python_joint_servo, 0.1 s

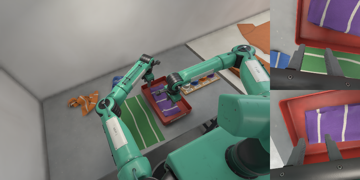R joints 84 36 -97 119 -100 84 -6, 466 -104 139, 1 0 -100, 100 1 1, 40. L joints 78 5 -82 65 76 -91 -30, 672 -47 141, 0 0 -100, -100 0 0, 40. Torso joints 692. Base. Camera 87 242 957, 56 -18 -80, -42 -90 -9
right.servo_j([1.466, 0.620, -1.686, 2.081, -1.744, 1.463, -0.106])
right.gripper.move(0.040)
left.servo_j([1.357, 0.083, -1.430, 1.141, 1.319, -1.585, -0.532])
left.gripper.move(0.040)
torso.move(0.692)
base.move(0.000, 0.000, 0.000)

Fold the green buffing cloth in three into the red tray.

right.servo_j([1.465, 0.599, -1.683, 2.063, -1.741, 1.466, -0.104])
left.servo_j([1.354, 0.112, -1.427, 1.168, 1.319, -1.587, -0.535])
